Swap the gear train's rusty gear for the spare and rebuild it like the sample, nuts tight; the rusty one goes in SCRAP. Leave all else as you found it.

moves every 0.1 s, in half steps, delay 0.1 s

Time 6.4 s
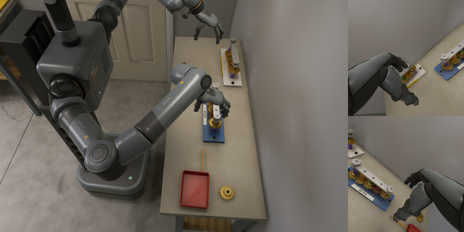C556 R538696387499600499600501506077t517499624i528592625m506594625r483594621e459657318 L540686475499600501402499518077t517501624i528407625m506406625r483407621e458655545

R547560532500476498500t500510500i500495500m500495500r500495500 L521546422500510498500t500495500i500503500m500501500r501506500
R534546523500482498500t500504500i500495500m500495500r500495500 L523546422500510498500t501477498i499513499m500506499r500505500
R517524512500490498500t500502500r500498500 L523546424498510500500t500498500i500503500m500503500r500502500
Rt500502500m500498500 L521546422498510500500t500485499i499509500m500507500
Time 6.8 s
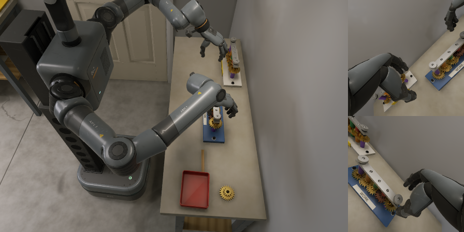C556 R548708393499600498597501523059t517509624i527584625m506585625r484585621e464663322 L546697458500600501403500526051t517484624i527419625m506414624r484416621e472666536

Rt501518498i499490499m500495499 L521546424500510498500t499507500i500497500m500501500e548532452
R498498500t500501500i500500499m500499500 L521544426500510498500i500497500
Ri500502500 L517536441498508498500m500499500
Rt499492500 L512526459498506498500t500504500
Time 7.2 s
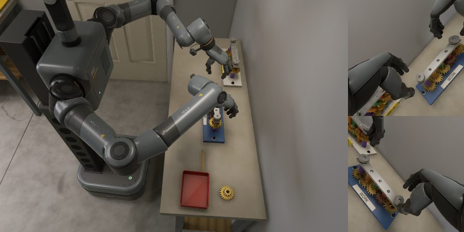C556 R548709393500600499597500523047t517517624i526579624m506581624r484584621e464663322 L550706441500600501406500533053t517487623i527418625m506417624r484417621e481673526

Rm500501500 L504514480
hold
L498500500500500500500
L500500500
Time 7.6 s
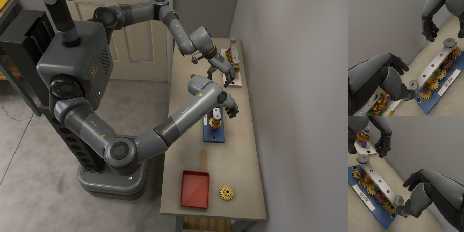C556 R548708393500600499597500523055t517511624i527583625m506583625r484584621e464663322 L551709437501600501406501535055t517489623i527417625m506417624r484417621e483674524

hold
R500502500 L500502500
R502514500 L500512500
R502526502502500502500 L500526500
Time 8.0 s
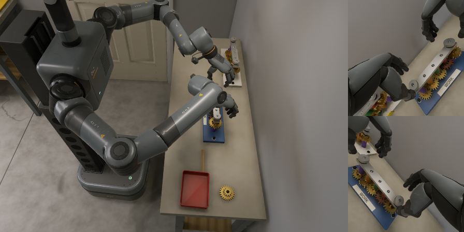C556 R548709393500600499597500523056t517511623i527583625m506583625r484584621e464663322 L551709437501600501406500535055t517489623i527417625m506417624r484417621e483674524

R502530502 L500532500
R506528501 L502528496
R527516494 L516516479
R545504488 L531504465
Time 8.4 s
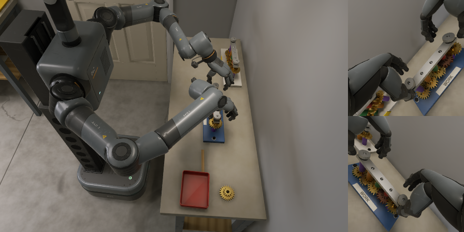C556 R549715393499600499597501523056t517511623i527583625m506583625r484584621e466666324 L552716437500600501406500535055t517489623i527417625m506417624r484417621e483678522

R547500492 L537500467
R544500502t500508500 L540500479t501492500
R534500521t502512501 L542500502t499488500
R521500538t505513501 L538500525t497487500
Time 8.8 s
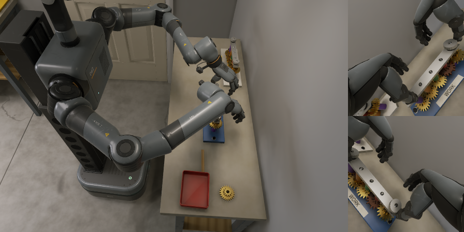C556 R557715391499600500597501523063t513503623i527583625m506583625r484584621e469667328 L558716430500600501406500535061t520495623i527417625m506417624r484417621e488678515

R498500546t507511501 L520500544t495490500
R478498544t508506500 L500502548500500500500t494495500
R463498527t508499500 L479500536t495501500e481492532
R462500501t505495500 L464498517t497505500
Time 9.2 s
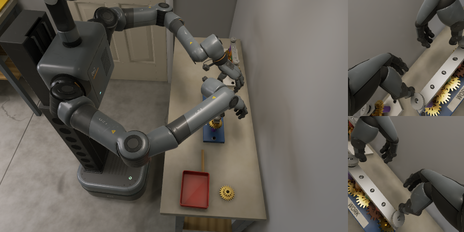C556 R557715399499600500597502524048t518518623i527583625m506583625r484584621e471667330 L562716438500600501406500534047t516481623i527417625m506417624r484417621e485677520

R472498473t499494500 L464498493t499506500
R485500461t497494500 L474500476t500506500
R506502460t494494500 L487502463t503506501
R522502460t491495500 L500500456t507503501
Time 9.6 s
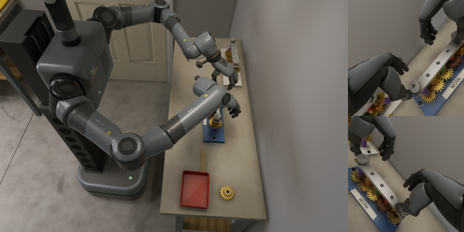C556 R552715396499600500597501523055t525511623i527583625m506583625r484584621e467666326 L555716438500600501406500534056t509490623i527417625m506417624r484417621e484677521

R535502469t490501500 L518500457t509498501
R543502486t489509500 L533500469500500500500t511492501
R539502513t493513500 L543502494t507486501
R525502538t498512500 L540504524t502487500
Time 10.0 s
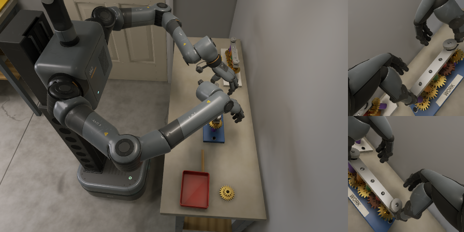C556 R557715390499600500597501522061t513505623i527583625m506583625r484584621e469667328 L558715429500600501406500535061t519495624i527417625m506417624r484417621e488678515

R498498548t501508500 L516500544t500492500
R476496542t505505500 L494496548t499496500
R464496523t508499501 L475496534500498498500t497502500
R462500501t507492501 L464500517t496508500
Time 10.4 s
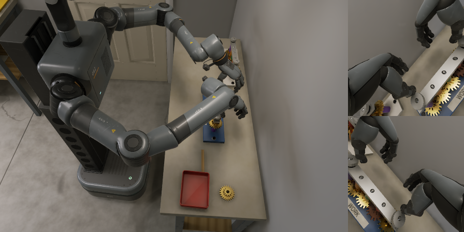C556 R558715399499600500597501523044t512522622i527583625m506583625r484584621e471666330 L562716437500600501406500534044t521478623i527417625m506417624r484417621e485677520

R468502477t505489501 L462502495t497513501e491496515
R479502460t502486501 L466500473500502502500t499514501
R498502454t498485501 L480498458t501512500
R516504453t494486500 L494500449500502500500t504507500
